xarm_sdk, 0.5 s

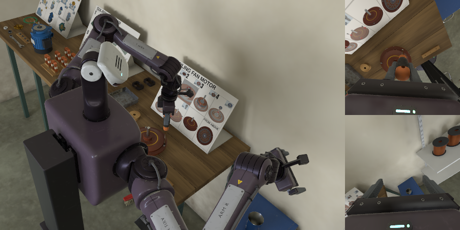R 465 -462 426, 81 -9 -57, -34 -88 -33, 110. L 460 120 209, -2 1 -100, -62 -78 0, 31. Base. Camera -334 -700 1266, 53 52 -67, 75 -65 9
right.set_servo_cartesian([464.6, -461.6, 426.4, -149.8, -48.4, -44.5])
right.set_gripper_position(850)
left.set_servo_cartesian([459.7, 120.4, 209.5, 179.8, 1.1, -38.4])
left.set_gripper_position(243)
base.move(0.0, 0.0, 0.0)

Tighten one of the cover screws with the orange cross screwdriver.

right.set_servo_cartesian([464.1, -461.5, 426.1, -149.9, -48.4, -44.4])
left.set_servo_cartesian([459.3, 117.0, 209.8, 179.9, 1.2, 21.7])
left.set_gripper_position(169)
base.move(0.0, 0.2, 0.0)
